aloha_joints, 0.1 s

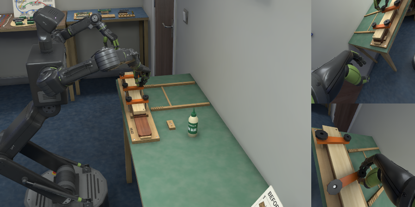R joints 120 25 -118 103 89 -40 42, 493 -2 103, -1 0 -100, 76 65 -1, 24, tips 15 27 124, 24 66 125, 6 66 125, -10 41 57, -22 41 52. L joints 144 98 -118 107 105 -82 -22, 370 437 151, 0 0 -100, -82 58 0, 37, tips 15 -21 124, 23 -73 125, 6 -73 125, -10 -40 66, -22 -39 60. Torso joints 339. Base. Camera 234 -1685 916, 17 86 -48, 98 -20 0
[2.518, 1.717, -2.067, 1.867, 1.834, -1.438, -0.387, 0.39, 0.015, -0.021, 0.124, 0.023, -0.073, 0.125, 0.006, -0.073, 0.125, -0.010, -0.040, 0.066, -0.022, -0.039, 0.060, 2.093, 0.432, -2.061, 1.804, 1.560, -0.703, 0.740, 0.25, 0.015, 0.027, 0.124, 0.024, 0.066, 0.125, 0.006, 0.066, 0.125, -0.010, 0.041, 0.057, -0.022, 0.041, 0.052, 0.339, 0.000, 0.000, 0.000]

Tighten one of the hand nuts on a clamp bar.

[2.519, 1.717, -2.066, 1.869, 1.833, -1.438, -0.384, 0.38, 0.015, -0.021, 0.124, 0.023, -0.073, 0.125, 0.006, -0.073, 0.125, -0.010, -0.040, 0.066, -0.021, -0.039, 0.060, 2.075, 0.385, -2.000, 1.857, 1.323, -0.944, 1.256, 0.10, 0.016, 0.040, 0.121, 0.022, 0.059, 0.124, 0.006, 0.059, 0.123, -0.011, 0.042, 0.056, -0.022, 0.042, 0.051, 0.339, 0.000, 0.000, 0.000]
